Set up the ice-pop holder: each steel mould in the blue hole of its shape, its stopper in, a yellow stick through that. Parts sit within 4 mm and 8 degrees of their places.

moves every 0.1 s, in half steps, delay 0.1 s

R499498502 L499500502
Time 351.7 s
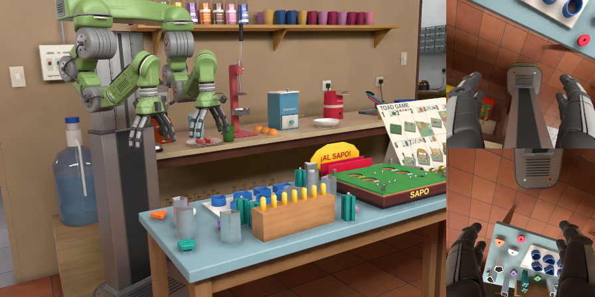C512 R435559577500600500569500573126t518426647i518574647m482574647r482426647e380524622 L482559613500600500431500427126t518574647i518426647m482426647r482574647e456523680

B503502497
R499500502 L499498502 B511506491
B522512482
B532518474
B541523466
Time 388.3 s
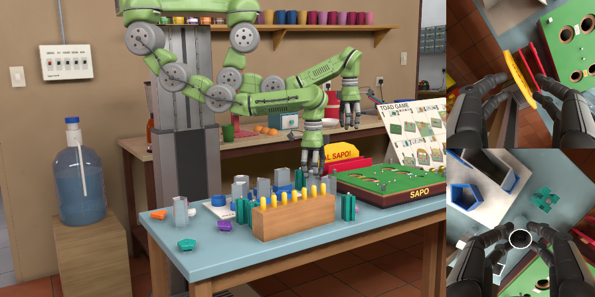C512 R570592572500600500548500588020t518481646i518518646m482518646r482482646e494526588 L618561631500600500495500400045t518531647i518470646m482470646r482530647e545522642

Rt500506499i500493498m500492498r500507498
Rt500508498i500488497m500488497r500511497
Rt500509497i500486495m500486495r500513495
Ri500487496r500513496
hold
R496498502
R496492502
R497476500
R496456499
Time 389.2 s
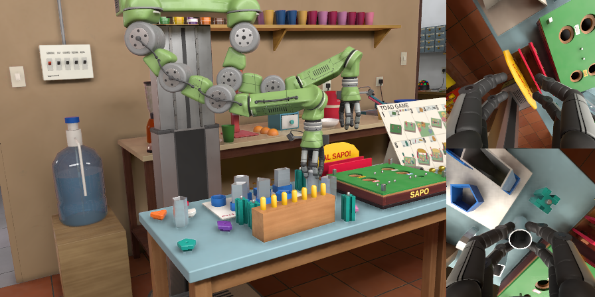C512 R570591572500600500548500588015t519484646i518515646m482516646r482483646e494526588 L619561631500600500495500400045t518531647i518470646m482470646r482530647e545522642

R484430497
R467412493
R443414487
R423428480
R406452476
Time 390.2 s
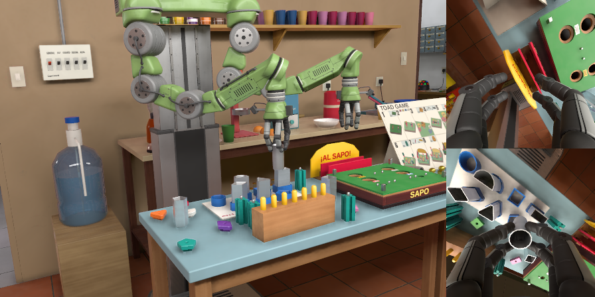C512 R530566562502600500548499588015t519484646i518515646m482516646r482483646e462531589 L618561631500600500495500400045t518531647i518470646m482470646r482530647e545522642

R391492471
R389494470
R389500470
R393510473
R401534475
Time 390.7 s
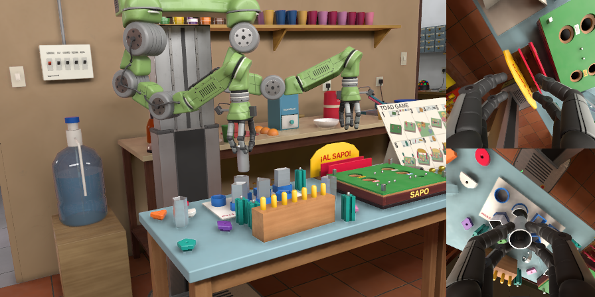C512 R504565556502600500548499588015t519484646i518515646m482516646r482483646e441531595 L618561631500600500495500400045t518531647i518470646m482470646r482530647e546522642

R414558478
R445568485
R474564494
R490542499
R494520500
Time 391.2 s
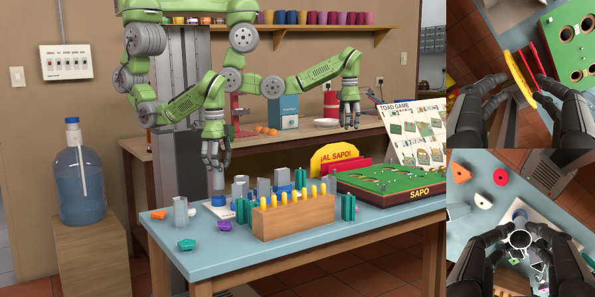C512 R489580552500600501548499588015t519484646i518515646m482516646r482483646e433540600 L618561631500600500495500400045t518531647i518470646m482470646r482530647e546522642

hold
hold
hold
hold
R499508502
R497518503
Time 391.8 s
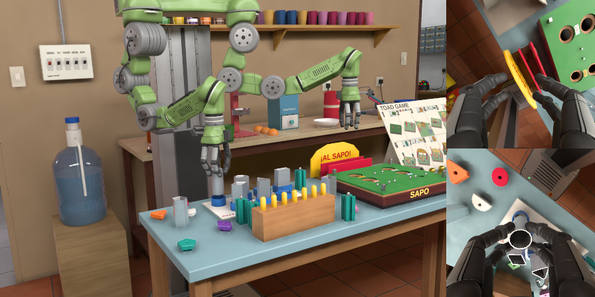C512 R489581552500600500548500588015t519484646i518515646m482516646r482483646e433541600 L618561631500600500495500400045t518531647i518470646m482470646r482530647e546522642

R496524502
R497524500m501489496
R497528500
R499528502
R499522502
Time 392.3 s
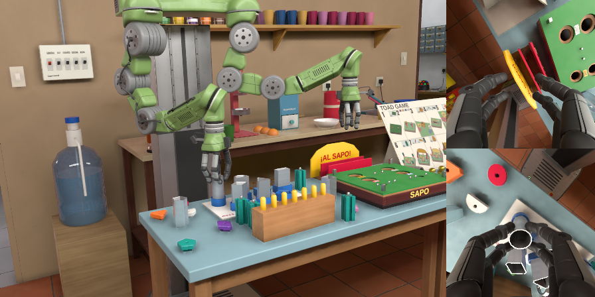C512 R489589552500600500548500588015t519484646i518515646m482516646r482483646e432545601 L618561631500600500495500400045t518531647i518470646m482470646r482530647e546522642

R497512500t500506498i500491497m500491497r500510497
Rt500502499i500497499m500497499r500503499
R496504502t500499500i500501500m500501500r500499500
Rt500498500i500501500m500501500r500499500
Rt500498500i500502500m500502500r500498500
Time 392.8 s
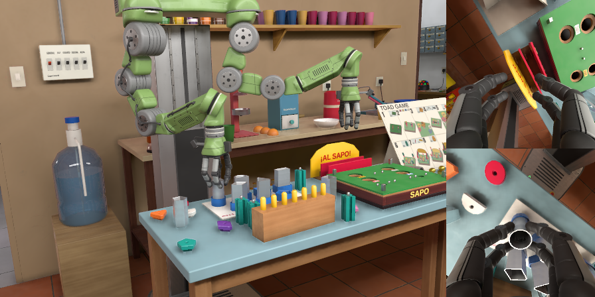C512 R489590552500600500548500588018t519482646i518517646m482517646r482482646e432545601 L618561631500600500495500400045t518531647i518470646m482470646r482530647e546522642

hold
hold
hold
hold
R499480502t500497500i500503500m500503500r500497500 L489502485t500497500i500503500m500503500r500497500
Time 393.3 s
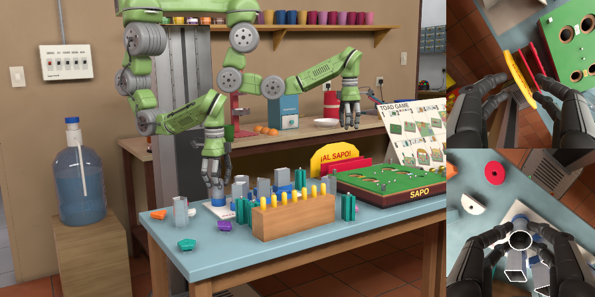C512 R489590552500600500548500588021t519481646i518518646m482519646r482480646e432545601 L618561631500600500495500400045t518531647i518470646m482470646r482530647e546522642

R495460496t500494500i500507500m500506500r500494500 L481506466t500495500i500505500m500505500r500495500
R483454467 L468514442500502500500t500495500
R470456436 L458518423t500498500i500501500m500501500r500499500
R459464416m500502500 L454520412500502500500t500492498i500511497m500511497r500489497
R449476408 L452522408500504500500t500498500i500502500m500502500r500498500
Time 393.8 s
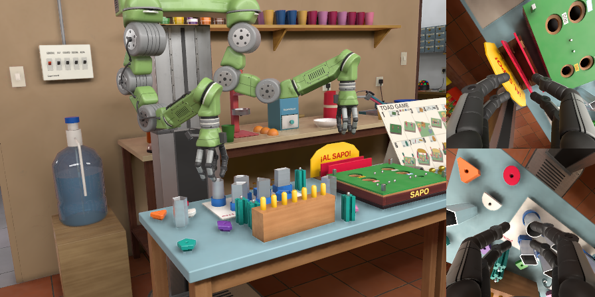C512 R482580538501600501548499588034t519475646i518525646m482525646r482475646e436540596 L609566612500600501494501400030t518523646i518477645m482477645r482522645e540526638

R445482407 L452522408t500493499i500510498m500510498r500490498e480516483
R441482409 L451522409497504500500t500502501i500497501m500497501r500503501e483514483
R436482415 L451522409r500503501e490516481
R429484422 L452522410
R415482439 L452522410500502500500
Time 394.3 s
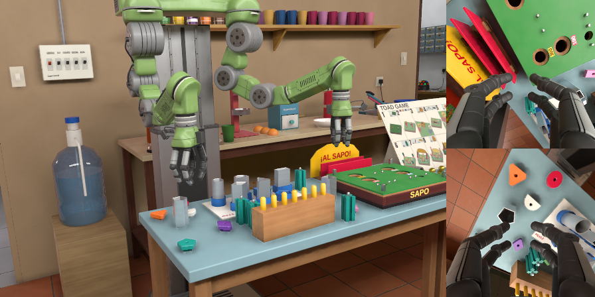C512 R464575515501600501548499588034t519475646i518525646m482525646r482475646e438535585 L595572587500600501491501400031t518523646i518477646m482477646r482523646e537530633

R403482457 L454522409500504500500
R395482472 L452520408497504500500
R395482479 L452520410497504500500
R394482487 L454522412
R391480493 L455522413497502500500
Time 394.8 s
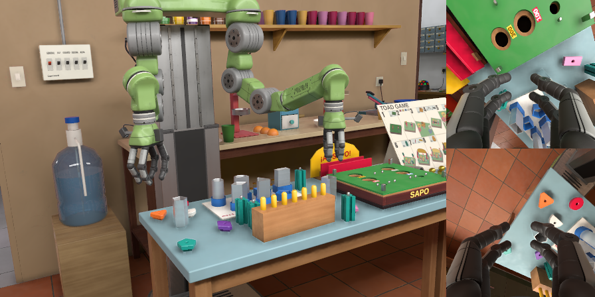C512 R435570509501600500548499588034t519475646i518525646m482525646r482475646e433530582 L582579562501600501488501401032t518524646i518476646m482476646r482524646e537534623

R392480498 L464524428497502500500
R392480504 L473524448497502500500
R393478507 L486520476
R394474508 L497512495
R397472508
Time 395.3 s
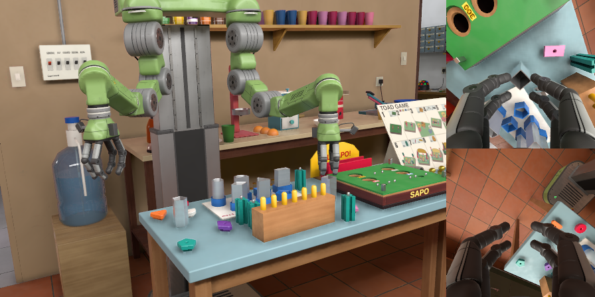C512 R406564510501600500548499588034t519475646i518525646m482525646r482475646e426525581 L577584553500600500487500401032t518524646i518476646m482476646r482524646e537536617

R402474504
R424480504
R449486502
R473490501
R493496502499500502500
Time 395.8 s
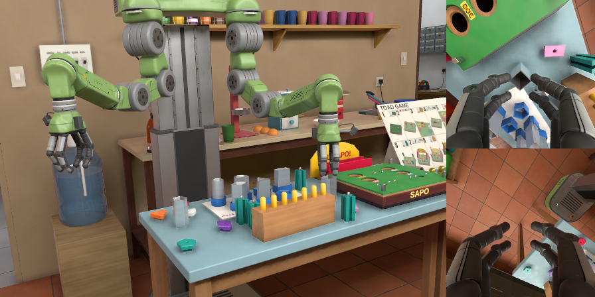C512 R391561510501600500548499588034t519475646i518525646m482525646r482475646e421520578 L577584553500600500487500401032t518524646i518476646m482476646r482524646e537536617

hold
hold
hold
hold
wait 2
R503498503
